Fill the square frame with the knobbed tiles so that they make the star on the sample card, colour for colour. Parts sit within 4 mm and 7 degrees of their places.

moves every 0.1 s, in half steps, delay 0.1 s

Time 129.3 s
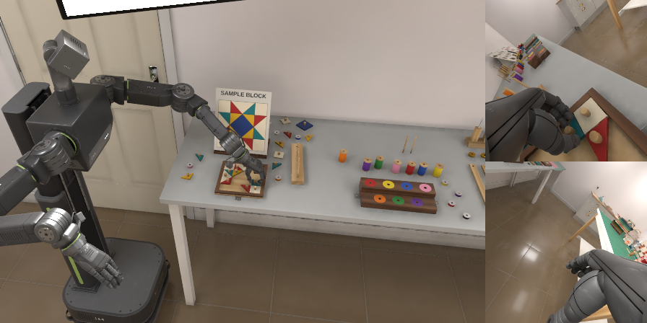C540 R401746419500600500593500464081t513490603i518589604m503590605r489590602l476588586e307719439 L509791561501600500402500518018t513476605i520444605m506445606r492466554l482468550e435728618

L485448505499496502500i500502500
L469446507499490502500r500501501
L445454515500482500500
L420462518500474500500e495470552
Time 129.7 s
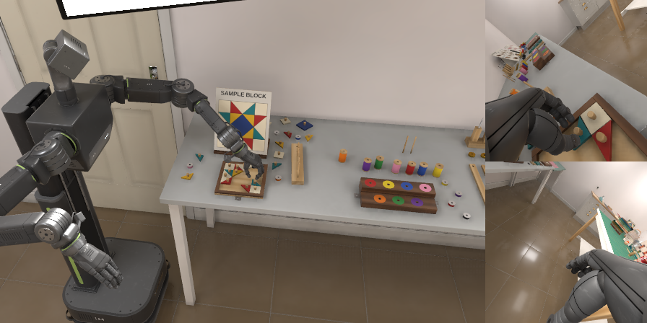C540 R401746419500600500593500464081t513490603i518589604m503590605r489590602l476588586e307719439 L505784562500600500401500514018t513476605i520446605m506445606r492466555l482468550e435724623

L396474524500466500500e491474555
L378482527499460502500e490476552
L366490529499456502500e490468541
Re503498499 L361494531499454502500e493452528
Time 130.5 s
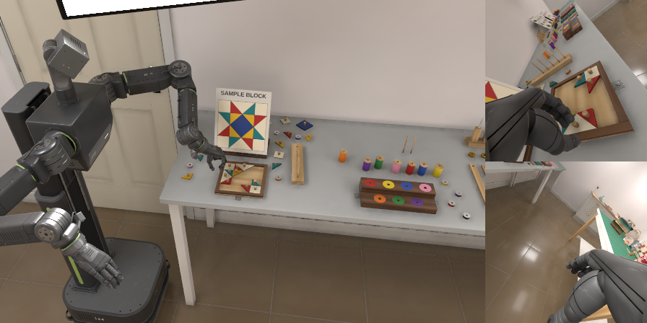C540 R401746419500600500593500464081t513490603i518589604m503590605r489590602l476588586e307720439 L465781569501600498405500469018t513476605i520446605m506445606r492467556l482468550e433706632

L368506534503456503500e496392423
L382508533503458503500e494416422
L401512528503464503500e494440427
L425518522503472503500e496462434
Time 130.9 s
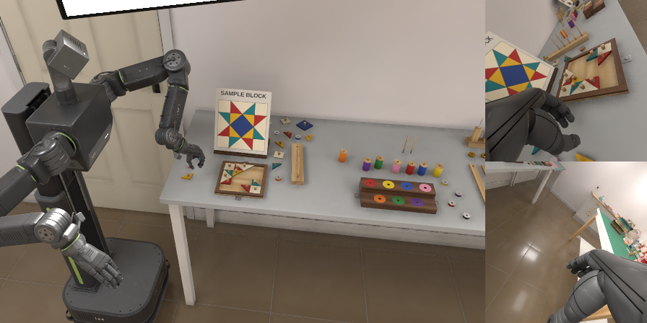C540 R401746419500600500593500464081t513490603i518589604m503590605r489590602l476588586e307720439 L445782573501600499414500448018t513476605i520446605m506445606r492467556l482468550e433692621

L447522515501480503500e497478443
L468524511e499488454
L483518506e499494470
L492510503502498501500
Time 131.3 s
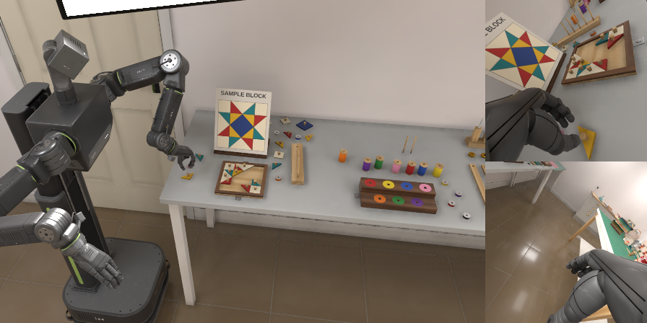C540 R401746419500600500593500464081t513490603i518589604m503590605r489590602l476588586e307720439 L438786575500600499419499441018t513476605i520446605m506445606r492467556l482468550e432689613

hold
hold
hold
hold
hold
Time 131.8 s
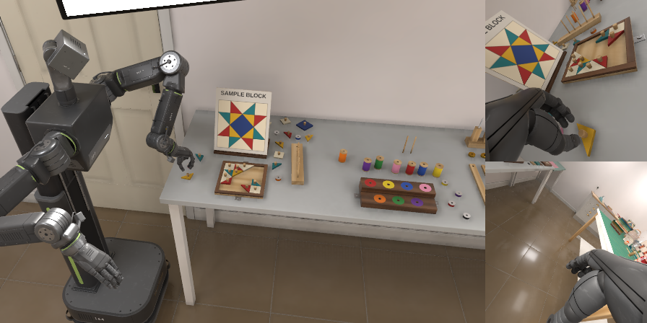C540 R401746419500600500593500464081t513490603i518589604m503590605r489590602l476588586e307720439 L438786575500600500419500441018t513476605i520446605m506445606r492467556l482468550e432689612

hold
L499500502
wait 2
L499512502
L501524503
L501538503
L501546503499500497500
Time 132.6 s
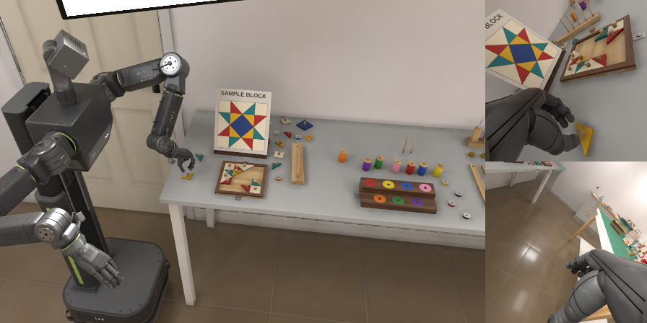C540 R401746419500600500593500464081t513490603i518589604m503590605r489590602l476588586e307720439 L439789575500600500419500441018t513476605i520446605m506445606r492467556l482468550e433691611

L499542502
L499532502
L497518501
hold
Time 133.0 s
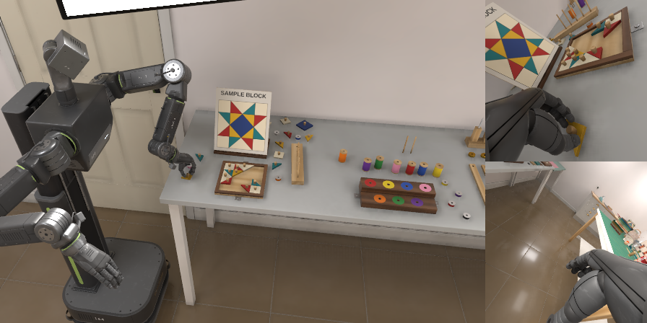C540 R401746419500600500593500464081t513490603i518589604m503590605r489590602l476588586e307720439 L439795575500600500419500441018t513476605i520446605m506445606r492467556l482468550e435696609

hold
hold
Lt500496500i500503500m500504500
Lt500493500i500505500m500506500
Li500505500m500506500
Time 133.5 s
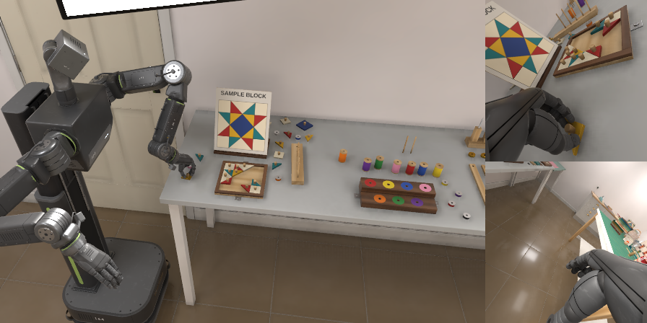C540 R401746419500600500593500464081t513490603i518589604m503590605r489590602l476588586e307720439 L439796575501600500419500441012t513473605i520448605m506448606r492467556l482468550e435697609

Lt500494500i500505500m500506500
Lt500493499i500505500m500501499
Lt500498499i500505500
Lt500496499i500502500m499503499
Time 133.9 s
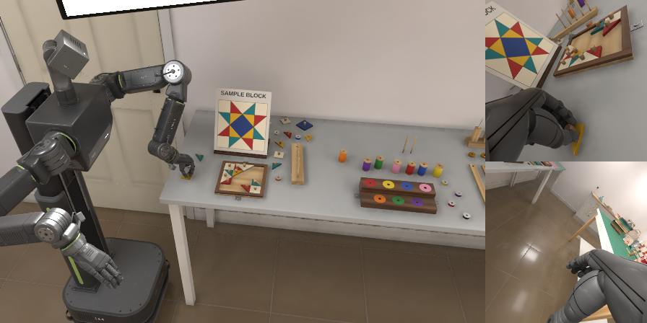C540 R401746419500600500593500464081t513490603i518589604m503590605r489590602l476588586e307720439 L439795575501600500419500441006t513470605i521453606m506450606r492467556l482468550e435697609

Lt500492498i499502499m499507498r500500499
Lr500500498l500499498
L499498504t501491498i499502499r500500497l501500498
L499494504t501491497i499503499
L499490502t501491497r500500498l501500498e497488497
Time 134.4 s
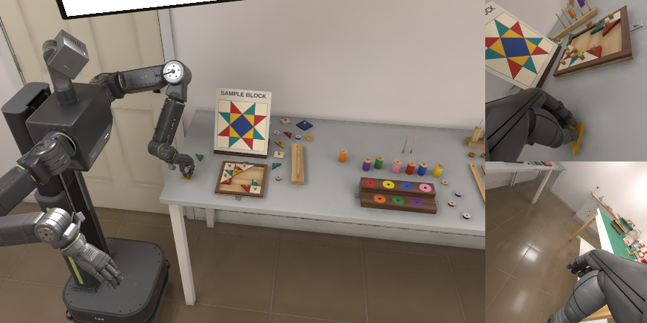C540 R401746419500600500593500464081t513490603i518589604m503590605r489590602l476588586e307720439 L439795575500600500419500441004t513469605i520453606m505451606r492467553l482467548e435697609

L499482502t500491497r500500498
L499470502r500500498
L501458503i499504498r500499498l500499499
L513444501500502500500l500499499
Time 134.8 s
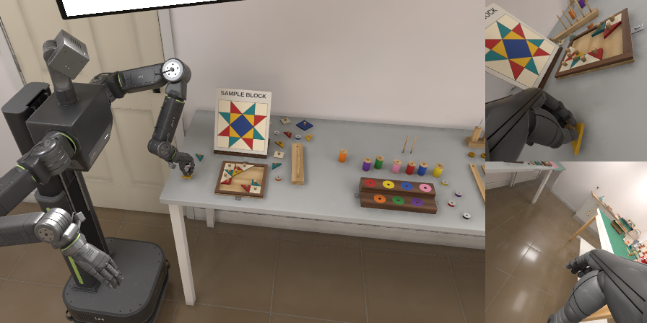C540 R401746419500600500593500464081t513490603i518589604m503590605r489590602l476588586e307720439 L439792575501600500419500441004t513468605i520453606m505451606r492467551l483467546e434693610

L529436498500506500500
L558440495500510500500e483454528
L584450490500510500500i499503499r499499499l500499499e486464520
L612462484e493482512
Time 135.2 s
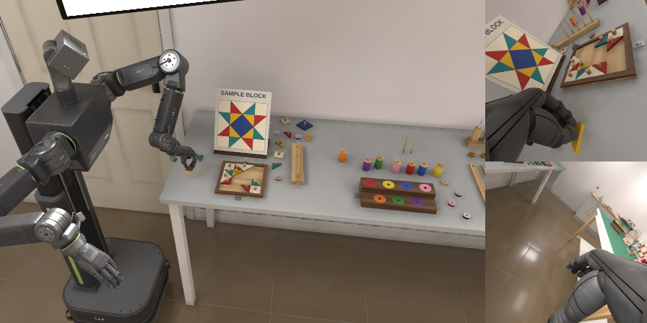C540 R401746419500600500593500464081t513490603i518589604m503590605r489590602l476588586e307720439 L446782574500600500417500444004t513468605i520453605m505451606r492466550l482466545e431686615

L630472480
L641480476500496500500
L646490474500488500500
L647498472501482498500e521562463
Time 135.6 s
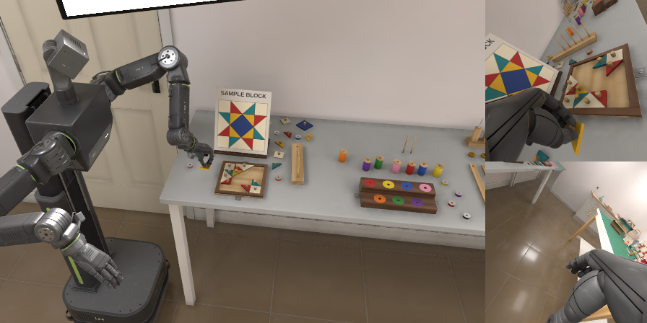C540 R401746419500600500593500464081t513490603i518589604m503590605r489590602l476588586e307720439 L465779571499600500417500444004t513468605i520453605m505451606r491465549l482465544e432688614

L645506471499478497500
L635514474499478497500
L624520476499480497500
L598526481499484497500t499491497
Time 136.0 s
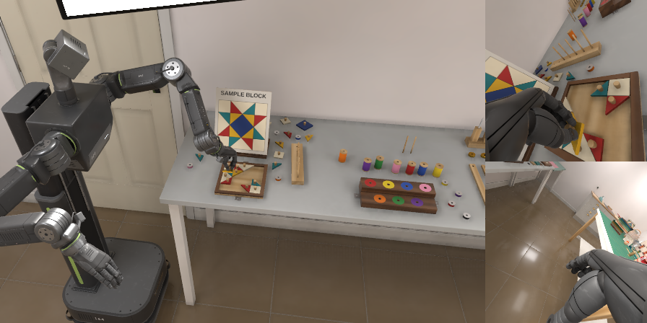C540 R401746419500600500593500464081t513490603i518589604m503590605r489590602l476588586e307720439 L489780566499600501424499435004t513468605i520453605m505451606r491465549l482465544e435700605

L572530486499488497500
L544530492499492497500
L523528496
hold
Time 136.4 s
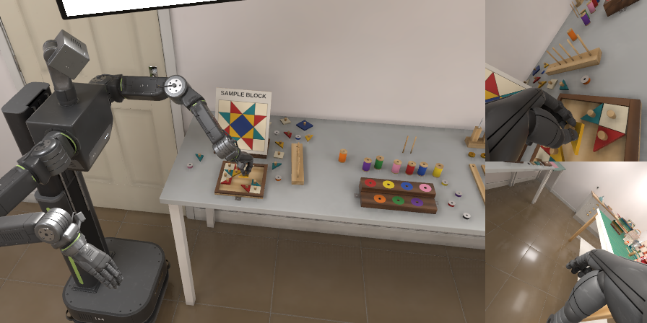C540 R401746419500600500593500464081t513490603i518589604m503590605r489590602l476588586e307720439 L501785563499600500429499430004t513468605i520453605m505451606r491465549l482465544e435710597

L501510503
hold
hold
hold
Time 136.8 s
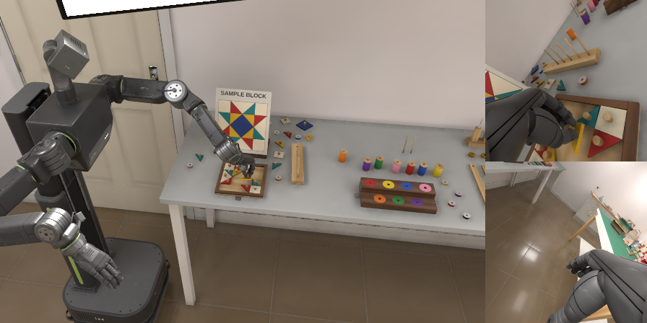C540 R401746419500600500593500464081t513490603i518589604m503590605r489590602l476588586e307720439 L501786563500600500429500430004t513468605i520453605m505451606r491465549l482465544e435711597

L498508499499510497500
Re503502499 L500516500499518497500e503512514
L500524500501518498500e504520512
L499526502e502530507
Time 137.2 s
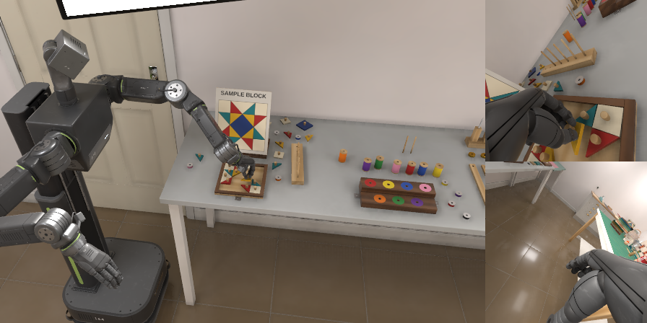C540 R401746419500600500593500464081t513490603i518589604m503590605r489590602l476588586e307720439 L502788563501600500424500435004t513468605i520453605m505451606r491465549l482465544e436713598

Re498494499 L498526499e499534502
L497524501
L499516502
L499512502498500499500
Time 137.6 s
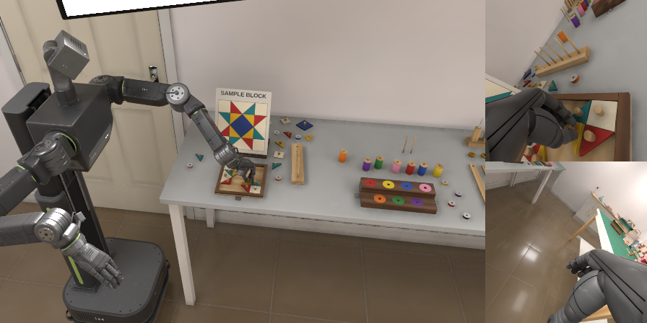C540 R401746419500600500593500464081t513490603i518589604m503590605r489590602l476588586e307719439 L502792562500600501423501437004t513468605i520453605m505451606r491465549l482465544e436717599

L500506500
L499504497t498492497
L499504497
hold
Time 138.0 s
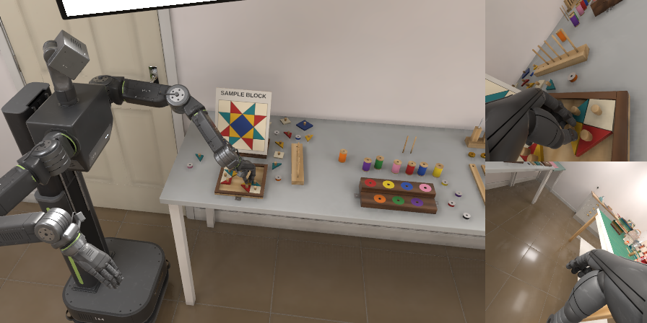C540 R401746419500600500593500464081t513490603i518589604m503590605r489590602l476588586e307719439 L502793562501600500423500437004t512469605i520454605m505451606r491465549l482465544e435718598

L498502499
hold
hold
hold
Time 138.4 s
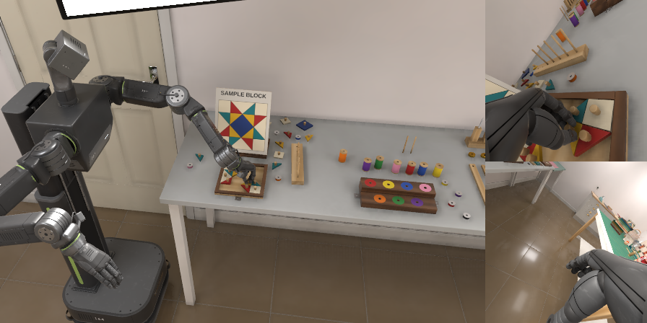C540 R401746419500600500593500464081t513490603i518589604m503590605r489590602l476588586e307719439 L502794562501600500423501437005t512469605i520454605m505451606r491465549l482465544e435718598

Lt500493498i500502500m500505498
Lt500497499i500501500m500502499
Lt500501500i500499500m500499500
Lm500499500
Lt500502500i500498500m500498500
Lt500503500i500497500m500497500
Lt500507500i500494500m500495500r500500501l500500501
Lt500507500i500494500m500494500r500501502l500502502
Lt501507500i500496500r500501504l500501502
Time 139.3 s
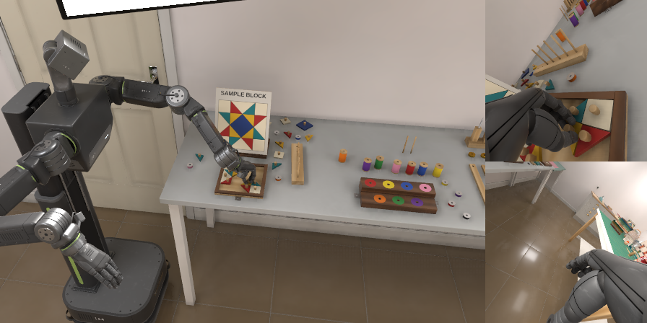C540 R401746419500600500593500464081t513490603i518589604m503590605r489590602l476588586e307719439 L502794562501600500423500437013t512473605i520449605m505447605r491465550l482465545e435719598

Lm501496500r500501504l500500502
L499498502i500499500r500500504l500500502
L499492502t502501500r500500502
L497482501
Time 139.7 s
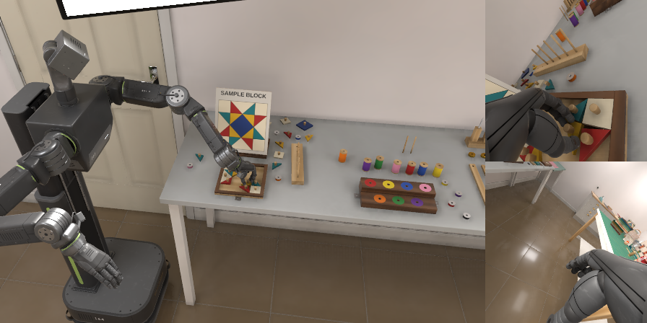C540 R401746419500600500593500464081t513490603i518589604m503590605r489590602l476588586e307719439 L502794562501600500423500437021t512478604i520446605m505443605r491466555l481466548e435718598

L497464503t502500500m500502500r500500501l501500501
L497450507t500498500m500503500
L493444523m500503500
L488446542500502500500t499498500l500500501
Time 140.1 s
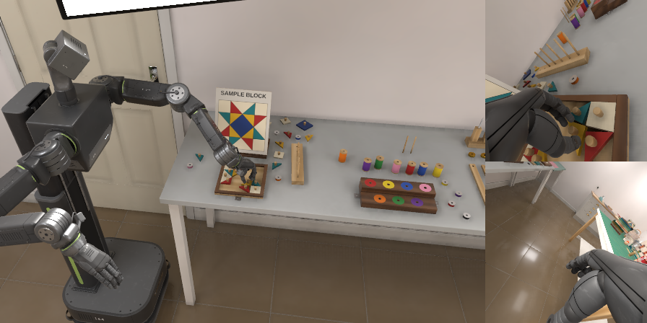C540 R401746419500600500593500464081t513490603i518589604m503590605r489590602l476588586e307719439 L502788562501600500423501437020t513477605i520446605m506445605r491466556l482466549e436714601

L479454569
L472462592e499448596
L467468616499502502500l500501501e489444614
L463474627501504503500
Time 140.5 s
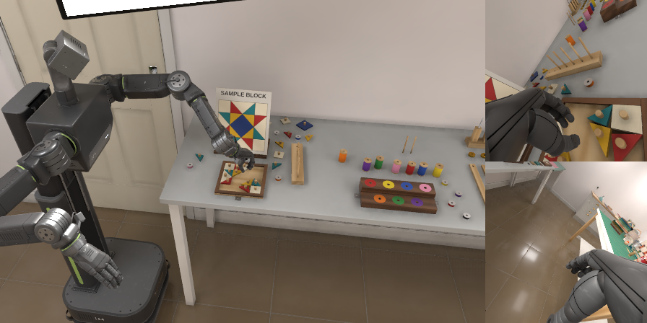C540 R401746419500600500593500464081t513490603i518589604m503590605r489590602l476588586e307719439 L498780575501600500422501438018t513476605i520446605m506446605r491466556l482467550e436705615

L463480627
L465488617
L471500596499502502500
L477510575
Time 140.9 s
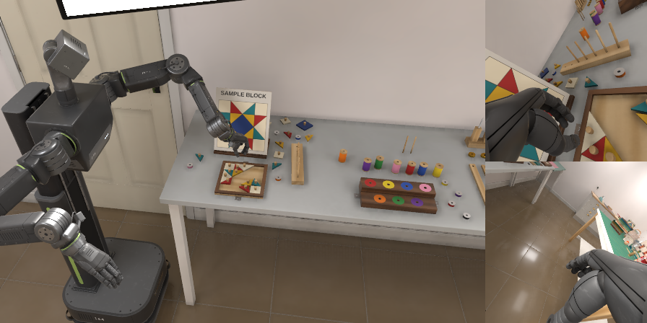C540 R401746419500600500593500464081t513490603i518589604m503590605r489590602l476588586e307719439 L494778592501600500421501439018t513476605i520446605m506446605r491466556l482467550e432700633

L485518548
L491520529e497506514
hold
L497508507
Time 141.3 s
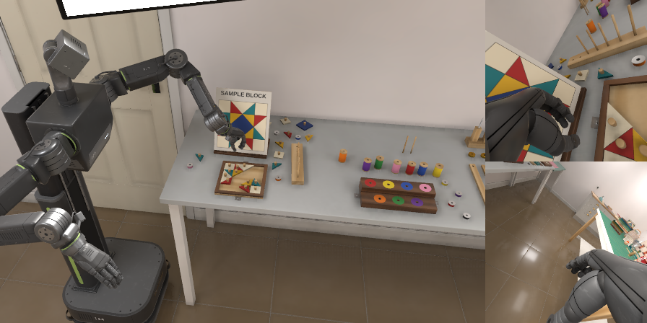C540 R401746419500600500593500464081t513490603i518589604m503590605r489590602l476588586e307719439 L491781600500600500420500439018t513476605i520446605m506446605r491466556l482467550e430701638

hold
hold
hold
R499496502 L499496502
R499490502e503496499 L497490501e501492496
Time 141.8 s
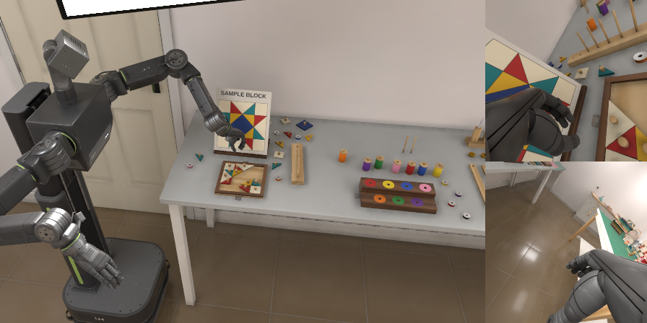C540 R401746419500600500593500464081t513490603i518589604m503590605r489590602l476588586e307719439 L491781600500600500421500439018t513476605i520446605m506446605r491466556l482467550e430701638

R499484502e503490499 L497486501e501486496
R497486503e500488500 L497486501
R497490503
R497494503 L499494502
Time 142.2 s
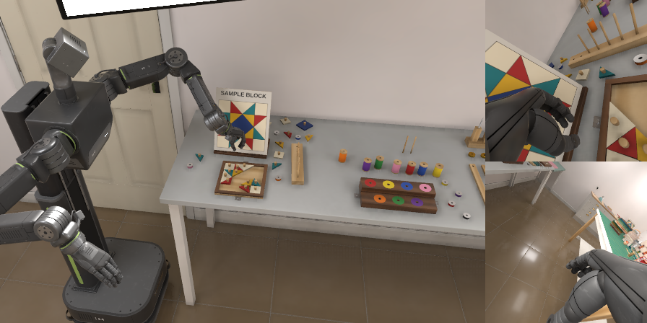C540 R401744419500600500593500464081t513490603i518589604m503590605r489590602l476588586e307717439 L491779600500600500421500439018t513476605i520446605m506446605r491466556l482467550e431699638

R499494502 L499494502
R499492502 L499492502
R499490502e503490499 L499492504e501492498
R497488503e500488500 L499490504
